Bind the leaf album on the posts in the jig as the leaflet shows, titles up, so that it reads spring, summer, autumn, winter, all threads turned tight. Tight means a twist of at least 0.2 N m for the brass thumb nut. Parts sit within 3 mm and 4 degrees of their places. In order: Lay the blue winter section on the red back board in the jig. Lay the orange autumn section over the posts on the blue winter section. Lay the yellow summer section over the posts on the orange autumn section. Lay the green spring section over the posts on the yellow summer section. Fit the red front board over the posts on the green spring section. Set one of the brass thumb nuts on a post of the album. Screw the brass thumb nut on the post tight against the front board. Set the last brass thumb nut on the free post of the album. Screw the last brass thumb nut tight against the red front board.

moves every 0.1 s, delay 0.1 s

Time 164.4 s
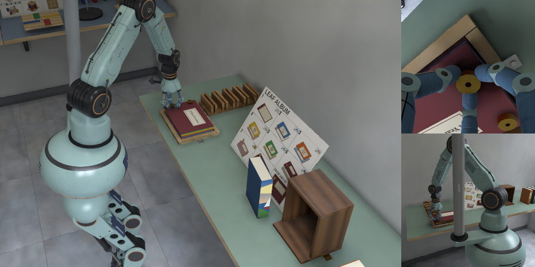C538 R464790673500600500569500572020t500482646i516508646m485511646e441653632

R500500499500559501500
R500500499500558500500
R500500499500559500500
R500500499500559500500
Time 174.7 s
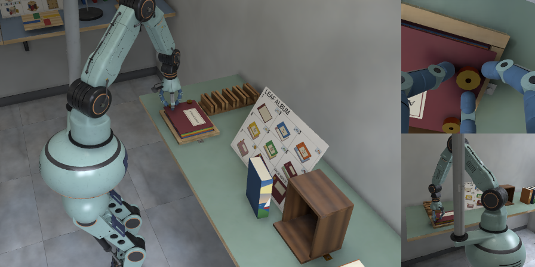C538 R464789673500600500471500596035t500475646i522513646m477513647e441653632

R500500500500442500500
R500500500500442500500
R500500500500441499500
R500500500500440499500
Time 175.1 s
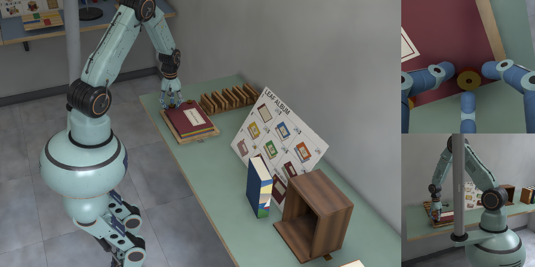C538 R464789673500600500408500539035t500475646i522513646m477513647e441653632

R500500500500440500500
R500500500500441500500
R500501499500442500500
R500502499500446500500
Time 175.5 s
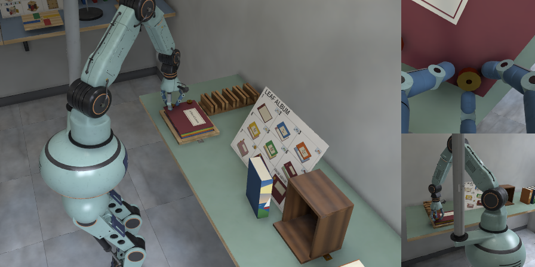C538 R464789673500600500412500452035t500475646i522513646m477513647e441653632

R500502500500466500500
R500501500500488500500
R500500500
R500500500500500500500
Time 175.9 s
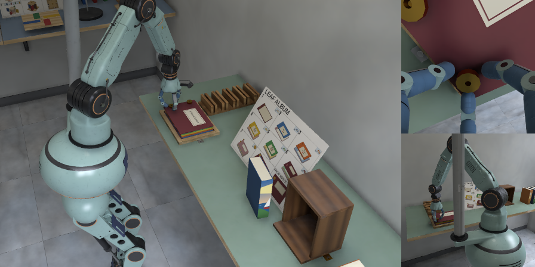C538 R464789673500600500439500421035t500475646i522513646m477513647e441653632

Rt500505500i496498500m504497500
R500500500500501500500
R500500500500503500500t500505500i496498500m504497500
R500500500500506500500t500505500i496498500m505498500
R500500500500513500500t500505500i496498500m505498500
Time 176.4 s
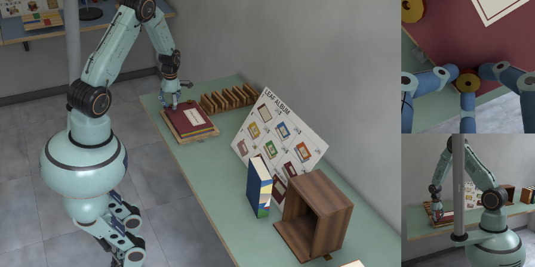C538 R464789673500600500438500422027t500479646i519511646m481510647e441653632

R500500500500531500500t500499500i496498500m501500500
R500500500500549500500t500502499i499499499m502498499
R500501500500557500500t500507497i492497496m508493496
R500501500500558500500t500512495i485493492m515490492
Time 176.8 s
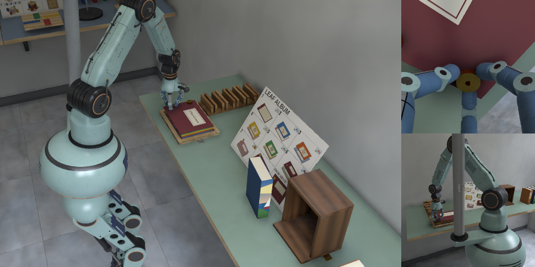C538 R464789673500600500410500457023t500481647i518509647m483511647e441653632

R500500500500559500500t500514493i481491490m518488489
R500500501500559500500i482491490
R501500501500559500500
R501500501500559500500
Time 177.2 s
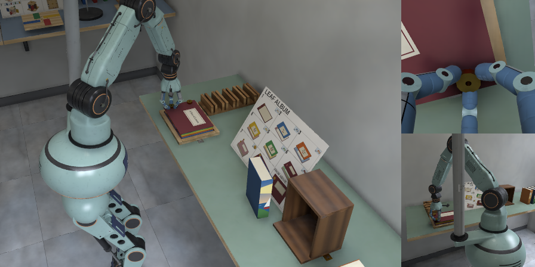C538 R464789673500600500410500543020t500483646i517508646m485511646e441653632

R500500500500560500500t500513494i482493490
R500500500500559501500
R501500500500559501500
R501500500500560500500
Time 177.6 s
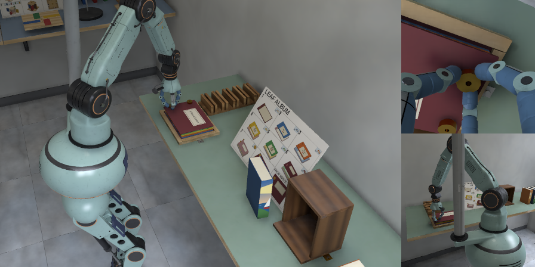C538 R464789673500600500487500599020t500483646i517507646m485511646e441653632

R501500500500560500500i481493491m515487491
R500500500500559500500
R500500500500559500500
R501500500500559500500
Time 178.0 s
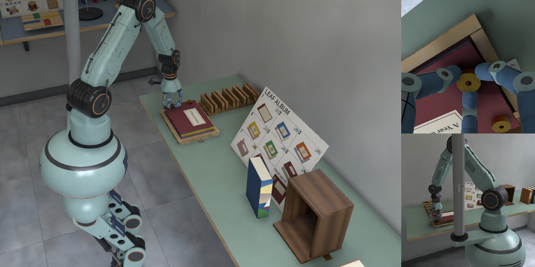C538 R464789673500600500570500572020t500483646i517507646m485511646e441653632

R501500499500559501500
R501500499500559501500
R500500499500559500500
R500500499500558500500
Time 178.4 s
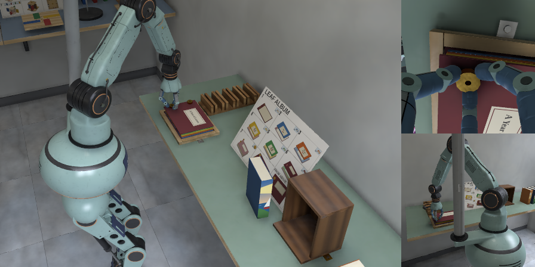C538 R464789673500600500600500491020t500483646i517507646m485511646e442653632

R500500499500559500500i481494490
R500500499500559500500
R500500499500560500500
R500500499500560500500
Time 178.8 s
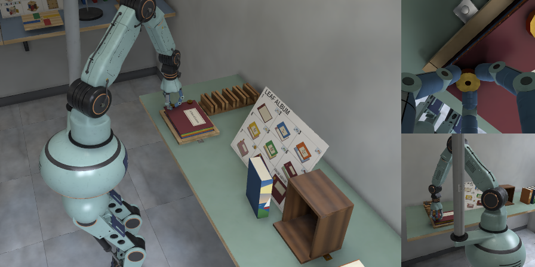C538 R464789673500600500556500417020t500483646i517508646m485511646e442653632

R500500499500559500500
R499500499500555500500
R499500500500534500500
hold
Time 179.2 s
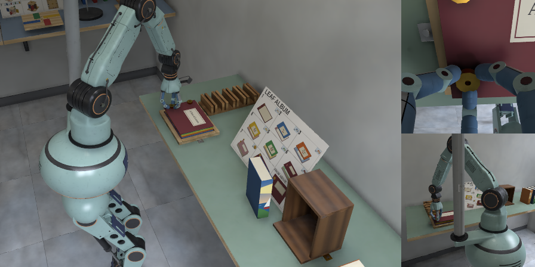C538 R464790673500600500477500403020t500483646i517508646m485511646e442653632

hold
Rt500514493m514486491
Rt500511495i486495494m511490494
R500498500500494500500t500504498i495498498m504496498
R500497500500486500500t500499500i501501500m499501500
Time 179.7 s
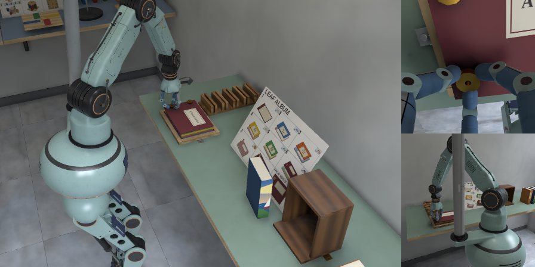C538 R464790673500600500473500404020t500483646i517508646m485511646e442653632

R500498499500468500500t500497500i503501500m498502500
R500498499500450500500t500495500i504502500m497503500
R500499500500442500500t500494500i504503500m495502500
R500500500500441500500t500494500i503503500m496501500
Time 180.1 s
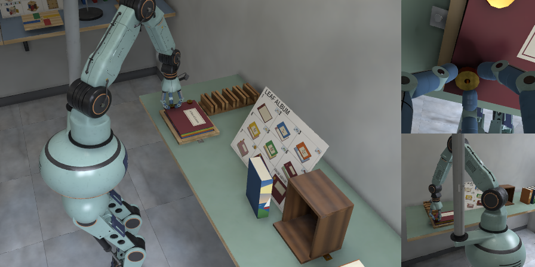C538 R464789673500600500519500402027t500478647i519509646m482513647e441653632

R500500500500441500500t500497500m497500500
R500500500500441500500t500499500
R500500500501441500500t500501500i500501500m499499500
R500500500501441500500
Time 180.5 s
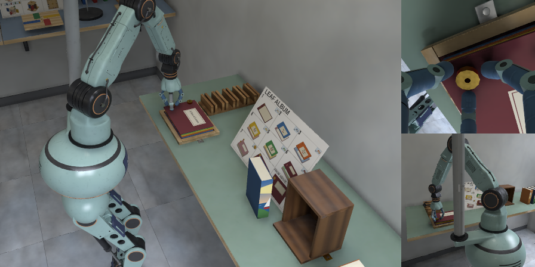C538 R464789673500600500593500463035t500473647i522512646m478513647e441653632

R500500500500441500500
R500500500500441500500
R500500500500441500500
R500500500500442500500
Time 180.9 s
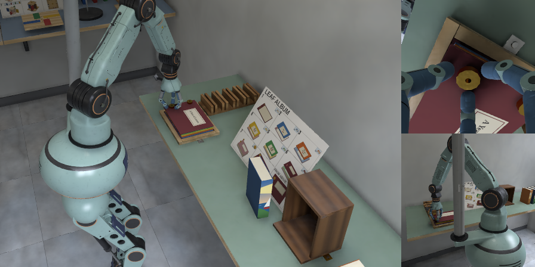C538 R464789673500600500587500549035t500474647i522513646m478513647e441653631

R500500500500441500500
R500500500500441500500
R500500500500441499500
R500500501500442499500
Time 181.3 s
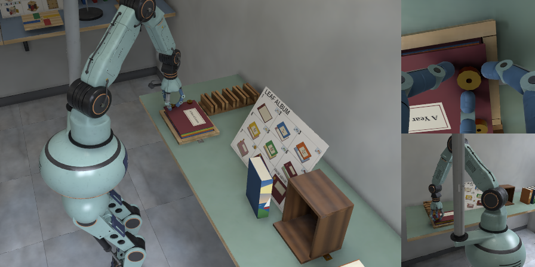C538 R464789673499600500527500596035t500474647i522513646m478513647e441653631

R500500500500442500500
R500500500500440500500
R500500500500441500500
R500499500500442500500
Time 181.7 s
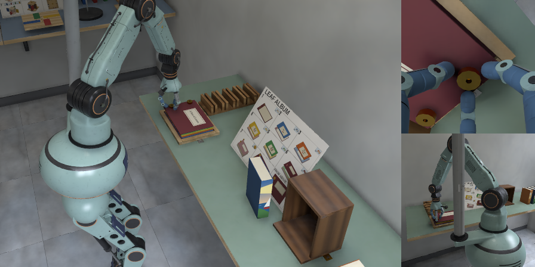C538 R464789673500600500433500574035t500474647i522513646m478513647e441653632

R500500500500442500500
R500500500500442500500
R500500500500441499500
R500500500500440499500
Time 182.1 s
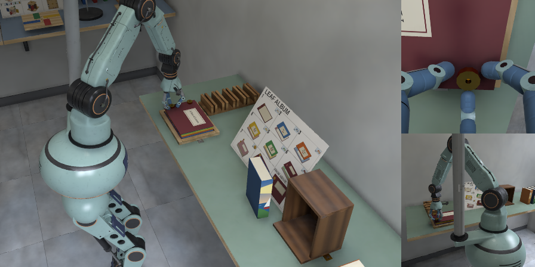C538 R464789673500600500400500495035t500474647i522513646m478513647e441653632

R500501500500441500500
R501502500500445500500
R501502500500466500500
R500501500500488500500
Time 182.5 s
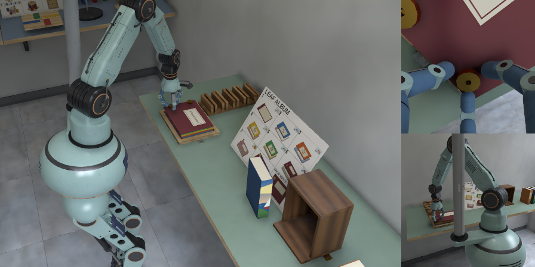C538 R464789673500600500435500424035t500474647i522513646m478513647e441653632

hold
hold
R500500500500501500500t500505500i496498500m505497500
R500500500500503500500
R500500500500506500500t500505500i496498500m505497500
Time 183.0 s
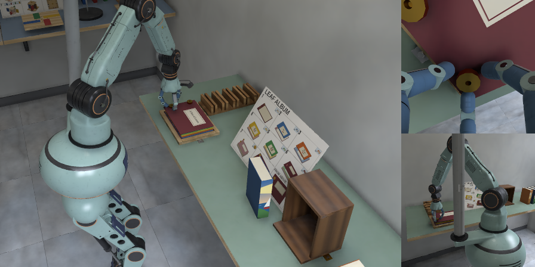C538 R464789673500600500438500421033t500476647i521512646m479512647e441653632

R500500500500512500500t500505500i496498500m505497500
R500500500500528500500t500505500i496498500m501500500
R500501500500544500500t500501500i496498500
R500501500500551500500t500504498i495498498m506495497
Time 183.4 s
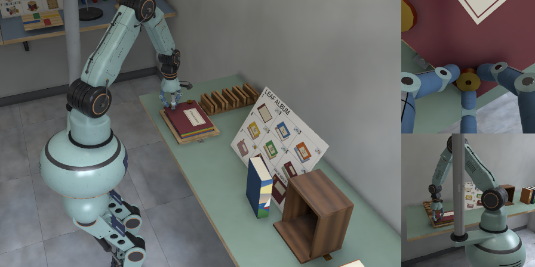C538 R464789673500600500422500438023t500481647i517510647m483511647e441653632

R500501500500552500500t500510495i486494493m514489492
R500501500500552500500t500517492i480490488m521484487
R501500500500552500500t500517491i479489487m521483486
R501500500500553500500t500517491
